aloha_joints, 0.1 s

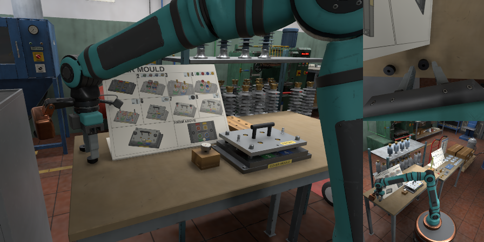R joints -22 11 97 0 71 -67, 704 265 37, 0 0 -100, -100 1 0, 43. Base. Camera 81 434 315, 75 -60 -30, -62 -78 1
[-0.391, 0.192, 1.702, -0.002, 1.244, -1.172, 0.39, 0.000, 0.000, 0.000]

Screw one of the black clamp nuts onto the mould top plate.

[-0.391, 0.194, 1.704, -0.002, 1.240, -1.172, 0.39, 0.000, 0.000, 0.000]
